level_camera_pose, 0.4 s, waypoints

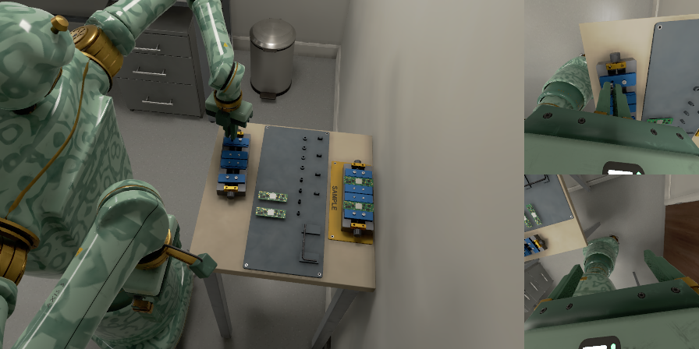R -148 649 229, 0 100 0, -13 0 -99, 110. L -75 885 717, 0 100 0, 91 0 -41, 7. Base. Camera 1804, 1 83 55, 100 -1 0
R463662307500600500487500401110 L481721429500600500591500459007 B500500500

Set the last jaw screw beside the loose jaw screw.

L481722430500600500591500459000
